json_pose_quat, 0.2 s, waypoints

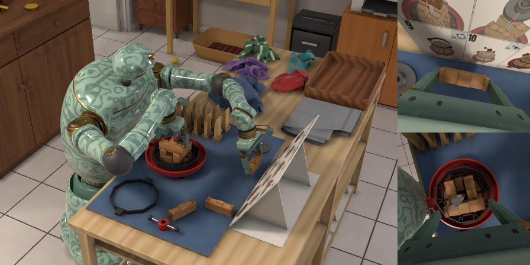R 412 -62 139, -1 26 -97, 100 0 -1, 110. L 699 49 60, 26 0 -96, -4 -100 -1, 99. Base. Camera 1235 -1454 1297, -37 73 -57, 89 46 1
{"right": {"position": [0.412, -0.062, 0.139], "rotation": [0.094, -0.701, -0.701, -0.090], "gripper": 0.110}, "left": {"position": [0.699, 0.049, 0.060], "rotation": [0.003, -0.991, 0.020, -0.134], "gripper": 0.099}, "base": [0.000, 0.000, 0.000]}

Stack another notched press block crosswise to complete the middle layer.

{"right": {"position": [0.423, -0.077, 0.149], "rotation": [0.073, -0.753, -0.650, -0.080]}, "left": {"position": [0.660, 0.058, 0.086], "rotation": [-0.010, -0.984, 0.116, -0.131], "gripper": 0.089}}
